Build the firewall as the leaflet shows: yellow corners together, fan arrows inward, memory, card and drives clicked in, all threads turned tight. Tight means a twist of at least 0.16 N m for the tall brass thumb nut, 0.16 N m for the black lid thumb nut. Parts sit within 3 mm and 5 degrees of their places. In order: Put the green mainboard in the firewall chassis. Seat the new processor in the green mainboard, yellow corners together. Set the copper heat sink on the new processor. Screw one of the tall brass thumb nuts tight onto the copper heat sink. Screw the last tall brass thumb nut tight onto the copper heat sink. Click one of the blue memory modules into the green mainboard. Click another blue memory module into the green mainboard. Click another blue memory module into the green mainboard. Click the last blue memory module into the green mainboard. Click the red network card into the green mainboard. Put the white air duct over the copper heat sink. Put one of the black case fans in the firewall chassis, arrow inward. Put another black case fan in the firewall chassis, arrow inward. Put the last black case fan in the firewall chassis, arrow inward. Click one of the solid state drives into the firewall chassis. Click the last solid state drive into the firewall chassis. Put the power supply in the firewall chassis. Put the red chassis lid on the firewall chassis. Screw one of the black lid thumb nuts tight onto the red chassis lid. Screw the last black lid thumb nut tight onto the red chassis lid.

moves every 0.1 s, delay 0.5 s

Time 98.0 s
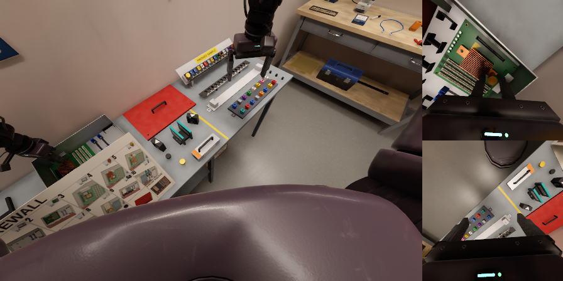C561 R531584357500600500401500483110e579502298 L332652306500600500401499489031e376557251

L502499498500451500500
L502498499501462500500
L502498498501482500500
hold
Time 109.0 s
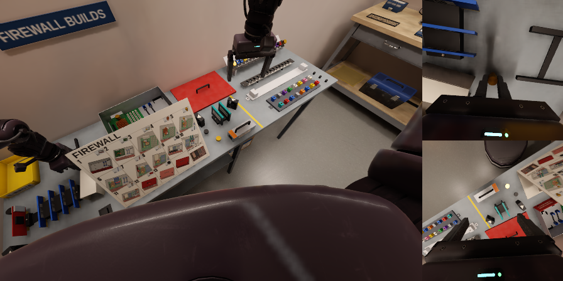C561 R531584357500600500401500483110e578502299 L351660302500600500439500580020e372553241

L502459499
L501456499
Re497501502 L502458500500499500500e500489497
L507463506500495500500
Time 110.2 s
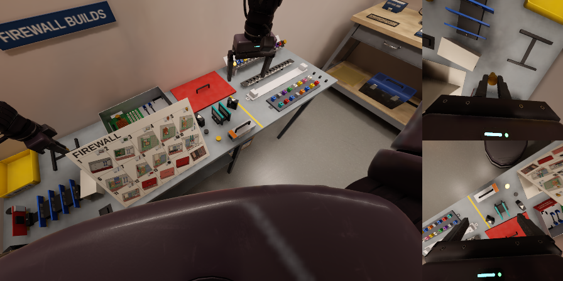C561 R531584358500600500401500483110e578502299 L358630310500600500421500562020e371545238

L535500537500463500500e525500541
L533501536500464500500e528499540
L531504533501467501500
L523515522501477500500
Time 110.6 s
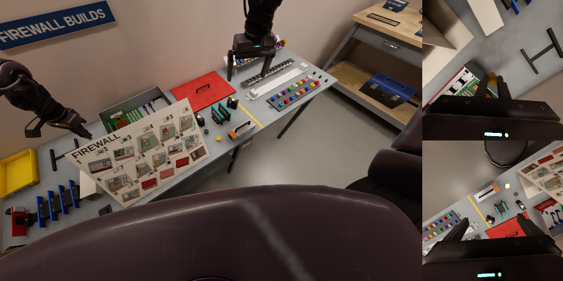C561 R531584357500600500401500483110e578502298 L375630329500600500400500505020e378540258

L513526512501487500500
L504530504500494500500
L501529500
L500522498
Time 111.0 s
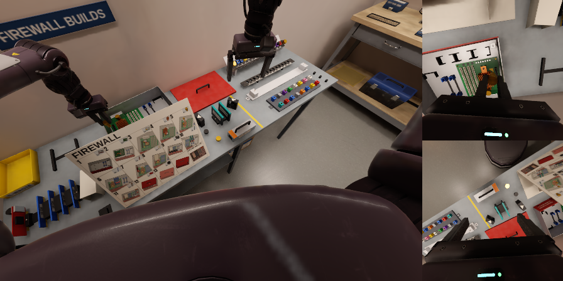C561 R531584357500600500401500483110e578502298 L389631345500600500412499453020e389541273

L500513498
L501505498
L501500498
hold
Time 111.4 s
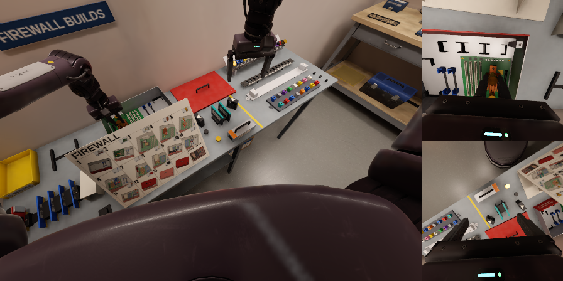C561 R531584357500600500401500483110e578502298 L392644349500600499418500442020e393548279

hold
hold
hold
L500499498
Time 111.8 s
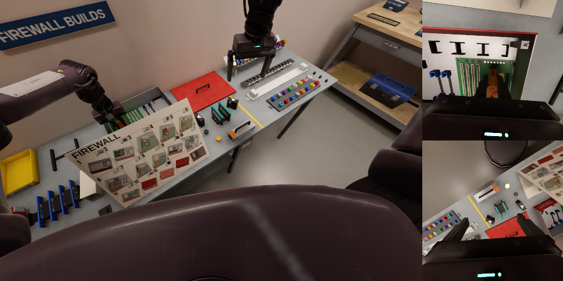C561 R531584357500600500401500483110e578502298 L392648349500600500418500443020e394551279

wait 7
L501498498
L501500498
L501502498
L501505498501500500500
L501506498
L500507498
L501507498
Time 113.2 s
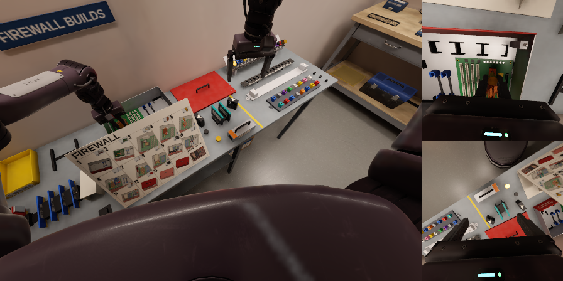C561 R531584357500600500401500483110e578502298 L391648348500600500418500443020e393551279

L501506498
hold
hold
L501501498500522500500e506495506
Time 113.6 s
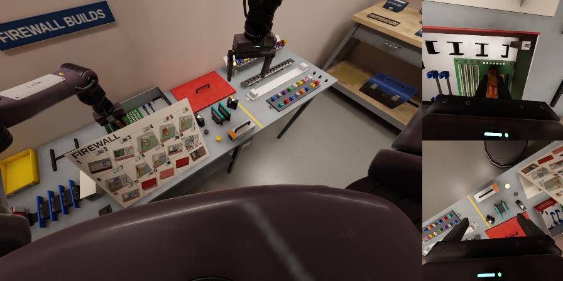C561 R531584357500600500401500483110e578502298 L391651348500600500418500442020e393552279

L501501498500545500500
L501501498500553501500
L501500498500554501500
L501500498500554500500e505499504
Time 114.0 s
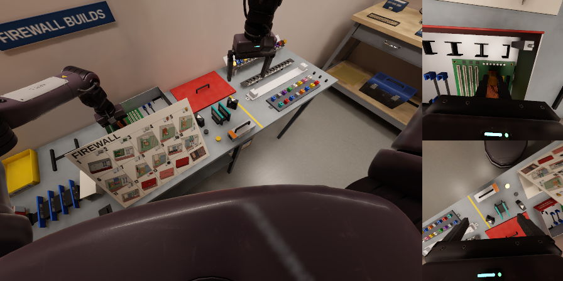C561 R531584357500600500401500483110e578502298 L391652348500600500418500443020e394553279

L500500498500554501500
L500500498500554501500e504504503
L500500498500554501500
L500500498500553501500e504503503
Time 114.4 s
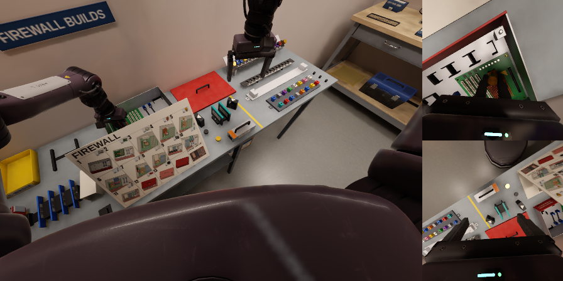C561 R531585357500600500401500483110e578502298 L391652348500600501401500512020e395549280

L501500498500553501500
L501500498500553500500e504503504
L501500498500554500500e503506503
L501500498500554500500
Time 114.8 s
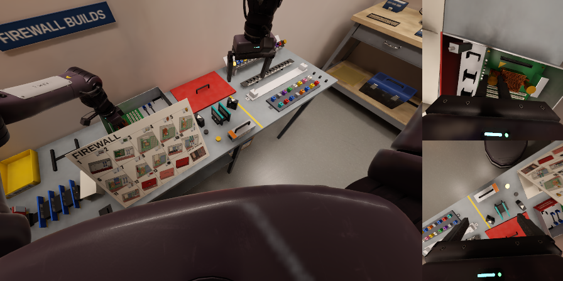C561 R531585357500600500401500483110e578502298 L391653348500600500440500580020e395549280

L500500498500553500500e504504504
L501500498500553501500e503506503
L500500498500553500500
L500500498500553500500e504501504
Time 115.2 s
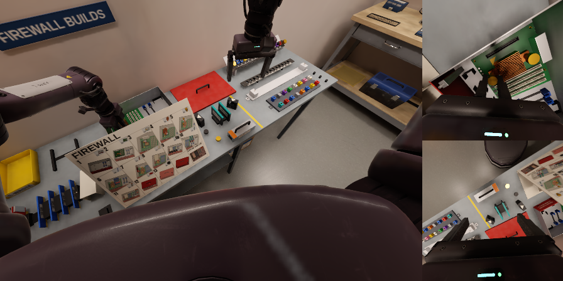C561 R531584357500600500401500483110e578502298 L391652348500600500517500599020e395548280

L501500498500554501500e503504503
L501500498500553500500e503505503
L501500498500553500500e503505504
L500500498500554500500
